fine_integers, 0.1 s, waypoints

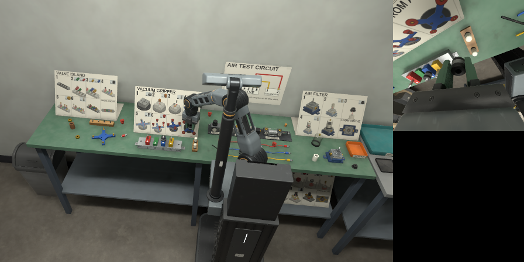R 368 340 151, 0 -1 -100, -27 -96 1, 27. Base. Camera -927 255 1323, 73 3 -68, 9 -99 5
36829,33981,15129,31044,-4312,73,2702,0,0,0

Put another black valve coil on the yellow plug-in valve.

32672,44507,14985,31399,-390,-59,1806,75,1,-4
